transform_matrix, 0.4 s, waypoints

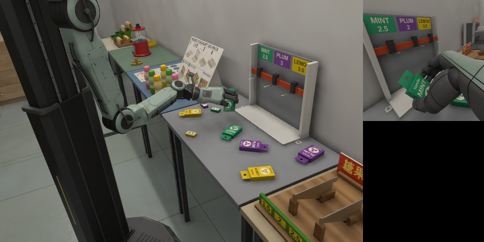R 359 545 109, 36 70 -61, 93 -23 29, 51, tips 19 20 149, 31 90 150, 8 90 150, -13 51 68. Base. Camera 807 -652 715, -45 75 -48, 88 47 -10
matrix: -0.063 0.930 0.362 0.359 0.675 -0.227 0.702 0.545 0.735 0.288 -0.614 0.109; gripper: 0.051; thumb: 0.019 0.020 0.149; index: 0.031 0.090 0.150; middle: 0.008 0.090 0.150; ring: -0.013 0.051 0.068
base: 0.000 0.000 0.000

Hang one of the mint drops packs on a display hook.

matrix: 0.028 0.862 0.507 0.391 0.375 -0.479 0.794 0.573 0.927 0.168 -0.336 0.129; gripper: 0.036; thumb: 0.020 0.029 0.148; index: 0.030 0.085 0.150; middle: 0.008 0.086 0.149
